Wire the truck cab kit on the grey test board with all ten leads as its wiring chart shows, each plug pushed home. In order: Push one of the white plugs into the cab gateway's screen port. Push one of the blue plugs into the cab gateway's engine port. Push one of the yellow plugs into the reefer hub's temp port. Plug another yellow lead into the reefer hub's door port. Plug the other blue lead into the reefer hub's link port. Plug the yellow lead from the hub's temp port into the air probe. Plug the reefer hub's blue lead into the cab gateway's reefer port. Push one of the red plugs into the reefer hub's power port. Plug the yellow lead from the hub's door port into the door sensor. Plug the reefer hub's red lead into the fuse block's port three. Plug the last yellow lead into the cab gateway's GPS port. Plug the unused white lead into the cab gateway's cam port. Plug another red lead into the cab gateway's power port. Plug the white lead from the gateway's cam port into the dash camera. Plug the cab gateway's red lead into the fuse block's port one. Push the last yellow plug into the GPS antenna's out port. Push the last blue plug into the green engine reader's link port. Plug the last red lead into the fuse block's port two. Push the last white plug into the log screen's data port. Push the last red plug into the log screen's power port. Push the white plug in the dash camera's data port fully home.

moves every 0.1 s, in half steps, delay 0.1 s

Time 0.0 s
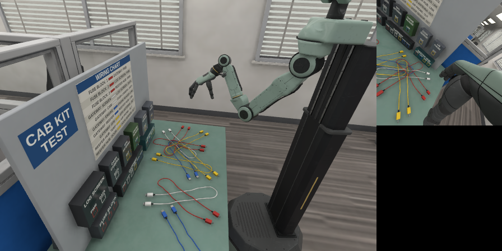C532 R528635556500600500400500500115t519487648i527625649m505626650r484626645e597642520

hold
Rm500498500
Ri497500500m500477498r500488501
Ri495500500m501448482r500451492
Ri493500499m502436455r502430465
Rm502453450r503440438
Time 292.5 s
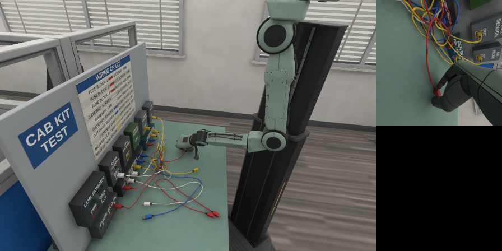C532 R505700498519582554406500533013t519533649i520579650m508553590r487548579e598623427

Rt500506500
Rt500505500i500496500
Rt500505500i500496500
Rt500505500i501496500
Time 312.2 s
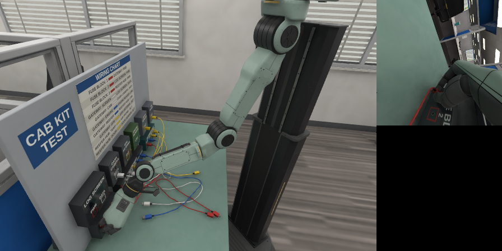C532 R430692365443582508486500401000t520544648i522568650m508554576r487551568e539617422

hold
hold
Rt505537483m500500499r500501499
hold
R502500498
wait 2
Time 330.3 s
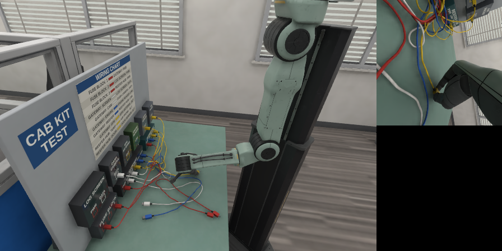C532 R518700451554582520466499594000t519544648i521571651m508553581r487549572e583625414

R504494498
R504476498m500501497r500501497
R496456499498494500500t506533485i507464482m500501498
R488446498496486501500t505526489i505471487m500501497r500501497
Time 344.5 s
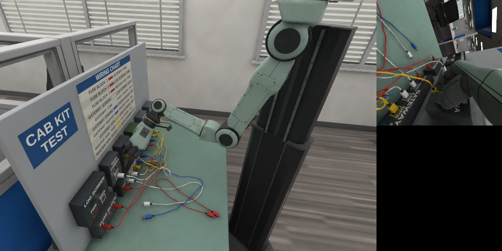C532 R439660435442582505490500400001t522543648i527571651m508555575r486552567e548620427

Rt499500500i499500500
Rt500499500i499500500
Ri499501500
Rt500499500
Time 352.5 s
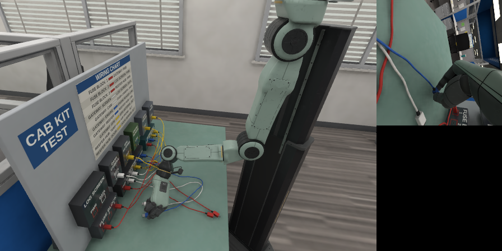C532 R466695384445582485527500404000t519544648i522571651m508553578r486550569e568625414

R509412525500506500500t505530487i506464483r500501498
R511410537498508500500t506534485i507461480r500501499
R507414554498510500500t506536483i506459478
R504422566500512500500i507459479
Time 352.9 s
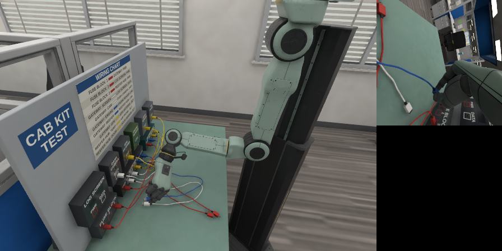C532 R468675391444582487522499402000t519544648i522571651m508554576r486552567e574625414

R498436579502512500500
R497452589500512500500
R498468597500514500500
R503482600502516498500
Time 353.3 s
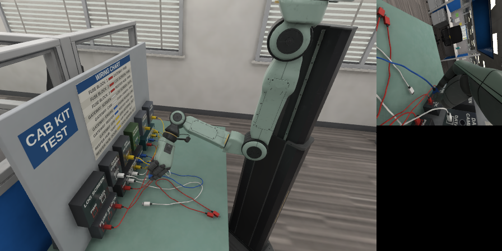C532 R468662410442581492512499401000t519544648i522571651m508554576r486552567e574625414

R509490604502516498500
R511494603502516498500
R509494604502518498500
R503494604502518500500
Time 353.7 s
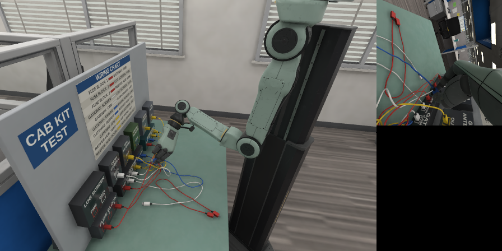C532 R470660433443582499500499400000t519544648i522571651m508554576r486552567e570625417

R495494603502516500500
R487494600502514500500t507536483
R464498583502512500500
R445502559502510498500
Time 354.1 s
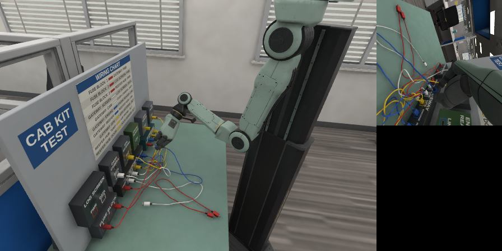C532 R468658455442581505489499401000t519544648i522571651m508554576r486552567e564624425

R438506536
R439508516
R448508507
R462506505
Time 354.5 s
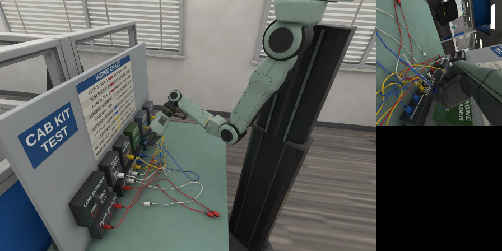C532 R455660462444582507486499401000t519544648i522571651m508554576r486552567e554621433

R480502503
Rt507533485i507462481
Rt507530488i506466484
Rt506523492i505472489m500501498r500501499
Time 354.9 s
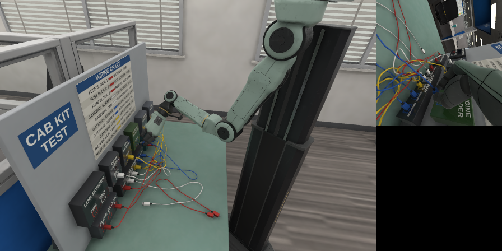C532 R451660463444582508486500401000t520543648i522571651m508554576r486552567e550619435

Rt505516495i503479492
Rm500500499
Rt502518494m500499501
hold
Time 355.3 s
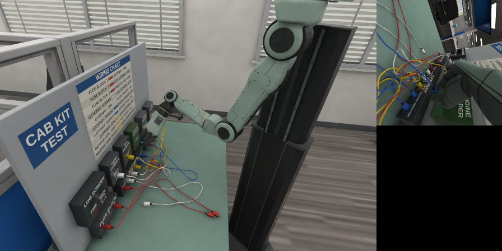C532 R451660463443582508486500401002t523541649i521570651m508555574r486553566e550619435

hold
Ri503481493r500499501
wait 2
R488498500506492499500
R478498499510484499500
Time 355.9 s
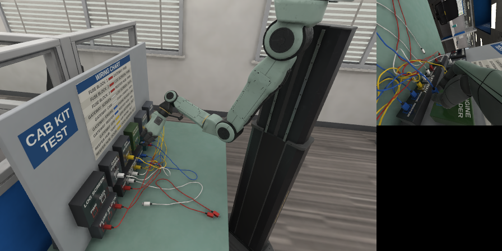C532 R451660463443582508486500401001t523541649i521570651m508554575r486552567e550619435

R480498501t500521493i504478492
R488498502t500520493i504479492
R492500501t500519494i503480493
R492498501
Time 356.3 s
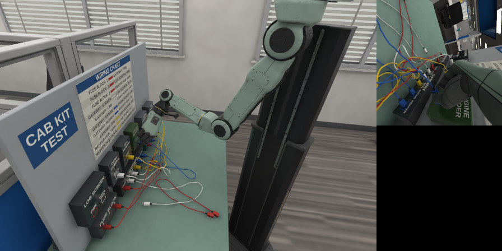C532 R447660463443582507493504400001t522542649i522571651m508554575r486552567e546618437

R490498501
R488500502
R488500502500500500500t501523492i504476491
Rt501526490i505473489
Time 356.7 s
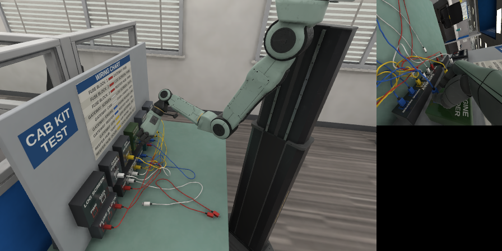C532 R446660463444582507493504400001t522541649i521570651m508554575r486552567e544617438

Rt502530488i506469487
Rt502533486i507466484
Rt502537483i507463481
Rt503538482i508461480
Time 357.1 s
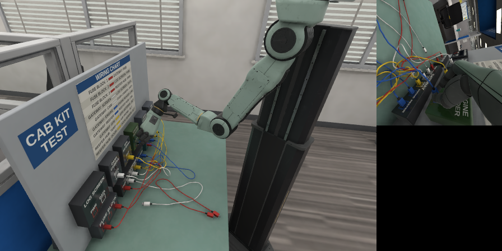C532 R446660463444583507493504400001t522542649i521570651m508554575r486552567e544617438

R492502501
R500502500t502537483
R510500499
R520502497
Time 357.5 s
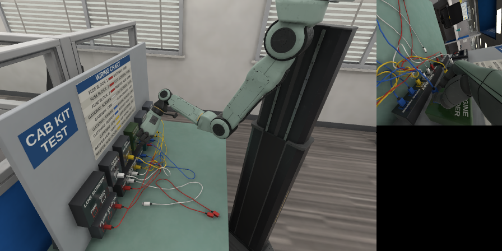C532 R446660463444582507493504400001t522542649i522570651m508554575r486552567e544617438

R524500497t502531487i506467485
R516498498t501524491i505474489m500501499r500501499
Rt500518494i503480493
Rt501518494
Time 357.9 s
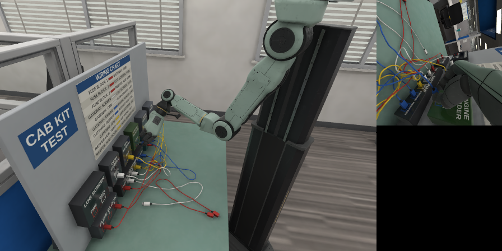C532 R450660462443582507493504400001t521542649i521570651m508554575r486552567e547618436

Rm500500501
hold
hold
Rr500499501
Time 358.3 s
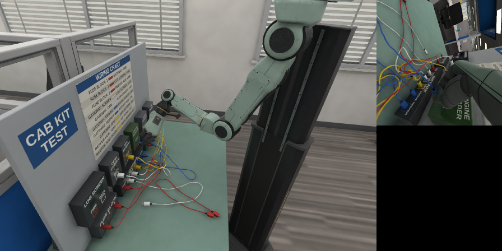C532 R450660462444582507493504400002t520542649i521571651m508555575r486553566e547618436

hold
hold
hold
hold
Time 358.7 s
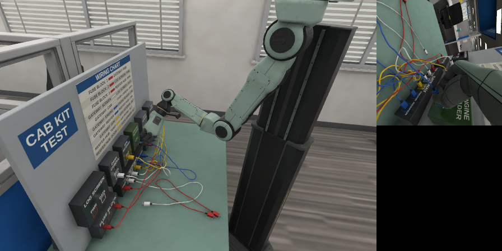C532 R450660462443582507493504400002t520542649i521571651m508555575r486552567e548618436

hold
R494500503497508504500
R488502503491514507500
R490502503493510505500t502520493i504478491
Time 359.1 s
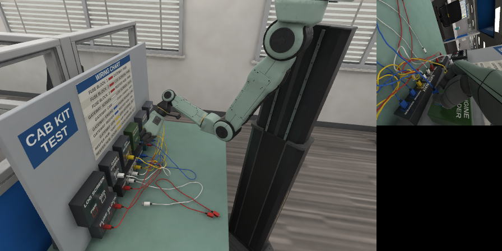C532 R449660463443581508491503400002t520542649i521571651m508555575r486552567e548619436

R490500503t502518494i504479492
R490500501
R488500502i503480493
R488498502
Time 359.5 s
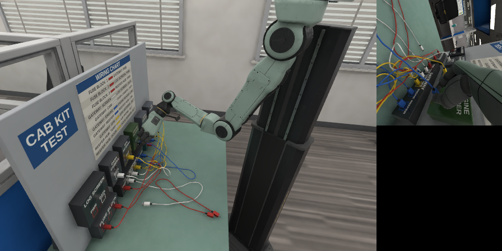C532 R447660463441581508486499401002t520542649i522571651m508555575r486552567e548618436

R490498501
R492500501t501520493i504478492
Rt502524491i505474489
Rt502528489i505470487
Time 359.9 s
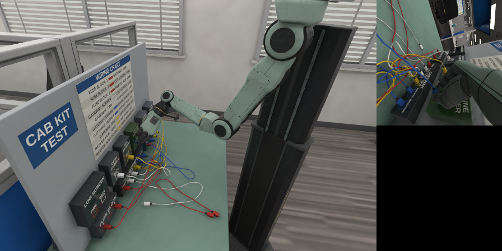C532 R445660464441581508486499401002t521542649i522571651m508555575r486552567e546618437

Rt502531487i504467485
Rt502535484i503464482
Rt503538482i505461479
hold
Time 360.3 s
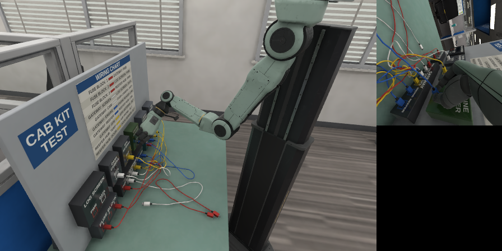C532 R445660464441580508486499401001t520542649i522570651m508555575r486552567e546618437

Ri508461480
hold
hold
R494500503500492500500
R491500505500482500500
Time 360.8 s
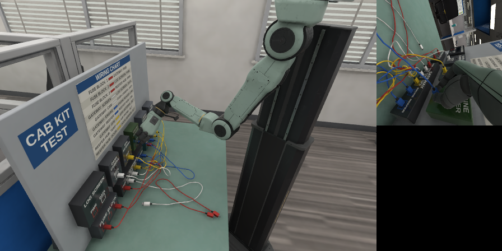C532 R445660464441581508486499401001t520542649i521570651m508555575r486552567e546618437

R487500508500480500500
R483502506500482500500
R481504506500488502500
R478504505
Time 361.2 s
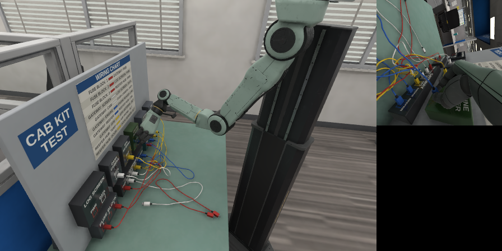C532 R444660464441581499500499400001t522543648i522570651m508555575r486552567e541614442

R476504505
R474504505502500500500
R476504505
hold
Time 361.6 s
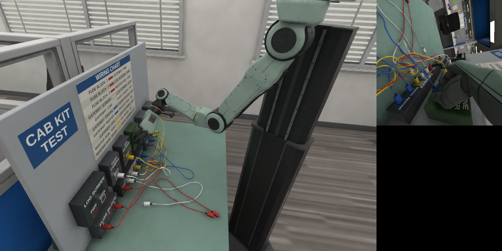C532 R443660465441581498502499400000t524544648i521571651m508555575r486552567e539613443

hold
hold
R492504499500512502500
R501500494500522502500
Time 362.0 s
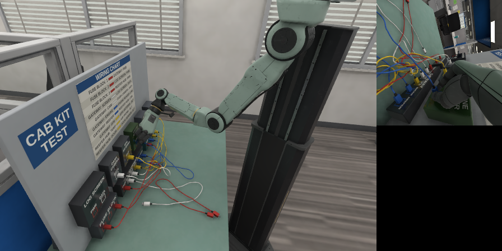C532 R443660464441581499501499400000t524544648i521572651m508555575r486552567e538613444

R503500496500516500500
hold
hold
R500500498t503531487i507466484
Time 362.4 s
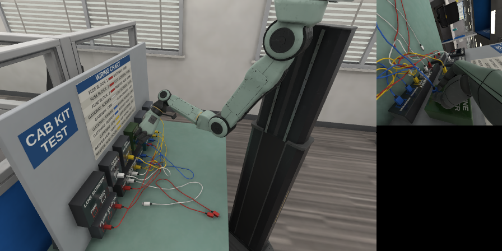C532 R443660464441581504492499400000t522543648i521571651m508555575r486552567e543616440

Rt502524491i505473489m500500498r500501499
Rt501517494i503480493m500500499
hold
Rt502518494m500500501
R500500500t501514496i502485495
Rt500505499i501495499
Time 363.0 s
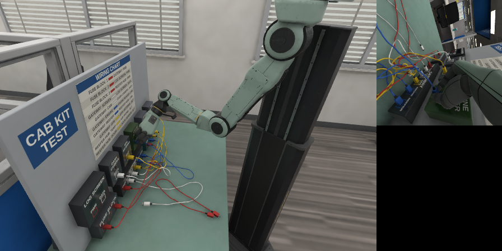C532 R443660464441581504492499400002t522542648i521571651m508555574r486553566e543616440

Rt500500499i500501500m500500499
Rt500500499
Rt500499500i500501500
hold
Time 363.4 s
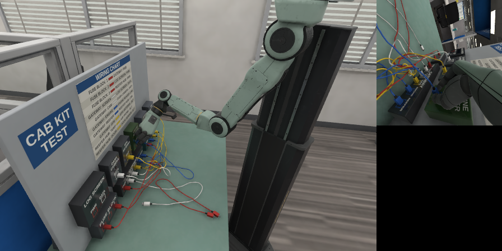C532 R443660464441581504492499400004t521540648i521573651m508555574r486553566e543616440

Rt500498500i499503499m500500501r500500501
Rt499494500i499507499m500499505r500498504
Rt499491500i499508499r500498506
Rt499494500i500505500m500499506r500499506
Rt499498500i500501500m500499509r500499507
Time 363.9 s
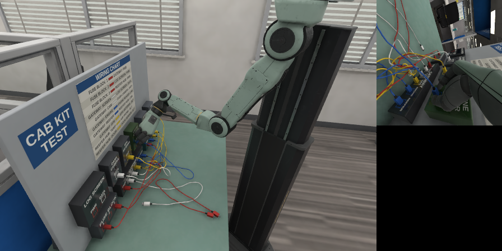C532 R443660464441581504492499400013t521534649i520579650m508554578r487551570e543616440

Rm500500506r500499506
R502496500m500502504r500498505
R508482499m500500503r500499503
R518468498m500500503r500499502
